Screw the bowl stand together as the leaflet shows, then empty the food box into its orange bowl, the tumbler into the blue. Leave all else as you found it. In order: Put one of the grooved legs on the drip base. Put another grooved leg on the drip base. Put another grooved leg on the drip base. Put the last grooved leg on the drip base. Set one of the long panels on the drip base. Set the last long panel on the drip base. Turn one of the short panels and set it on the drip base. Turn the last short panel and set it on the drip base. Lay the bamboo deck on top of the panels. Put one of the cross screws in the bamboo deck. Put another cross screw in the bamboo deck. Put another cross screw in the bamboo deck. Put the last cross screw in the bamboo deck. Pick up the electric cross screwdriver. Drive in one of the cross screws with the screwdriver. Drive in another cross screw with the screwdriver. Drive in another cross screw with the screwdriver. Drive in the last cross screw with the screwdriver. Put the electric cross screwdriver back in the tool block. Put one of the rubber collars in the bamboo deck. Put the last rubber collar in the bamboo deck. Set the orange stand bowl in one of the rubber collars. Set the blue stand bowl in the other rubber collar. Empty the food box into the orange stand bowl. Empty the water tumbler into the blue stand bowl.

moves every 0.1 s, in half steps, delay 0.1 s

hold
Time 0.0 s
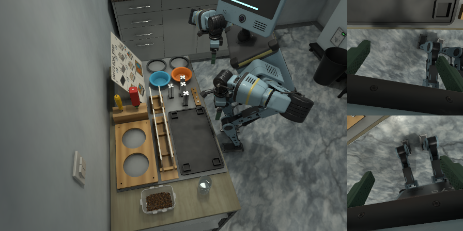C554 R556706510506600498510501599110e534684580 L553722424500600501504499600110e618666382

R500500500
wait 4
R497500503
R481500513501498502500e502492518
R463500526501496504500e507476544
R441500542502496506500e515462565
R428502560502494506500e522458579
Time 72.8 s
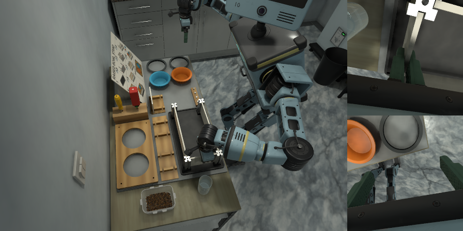C554 R513699552499600498489502599110e556668613 L530733361499600500482500598005e604673336

hold
hold
hold
L500498500
hold
L500488500e502492499
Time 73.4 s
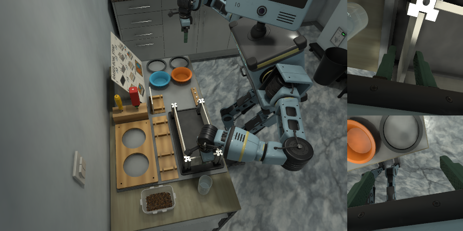C554 R513699552499600498489502599110e556668613 L530734361499600500482500598030e604673336

L500468500e501488497
L497440503500502500500e498486501
L493420511500504500500e491482505
L479422531500514500500e471470508
L461452556499526498500e443468514
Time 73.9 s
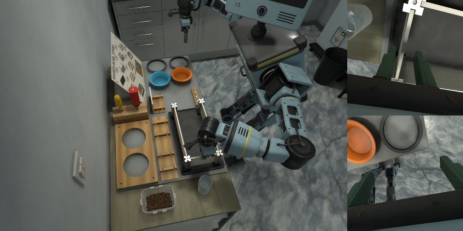C554 R513699551499600498489502599110e556668613 L529720363498600500485500599030e604670336

L448480574499534498500
L442494582500538500500
L443500580500538500500
L443500580500538500500
L446500581500538500500
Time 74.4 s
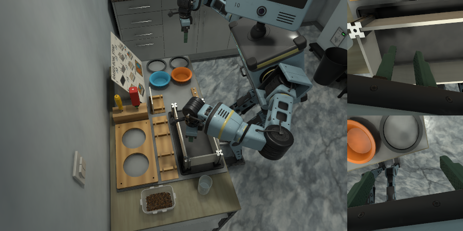C554 R513699552499600498489502599110e556668613 L516716383500600500518500598030e585663343

L444500581501538502500e425482546
L443502580501536502500e430484548
L443500580500536500500e428488555
L444500581500538500500e432494558
L443500580501538502500e434494564
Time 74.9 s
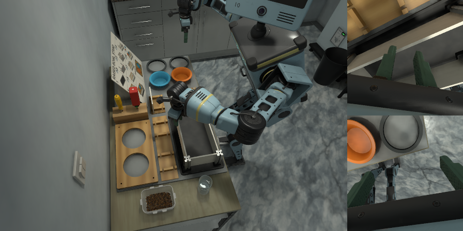C554 R513699552499600498489502599110e556668613 L499716408500600500554500584030e561659359

L445502579501536502500
L446500581500536500500
L444498581500538500500
L443500580500538500500
L443502580501538502500
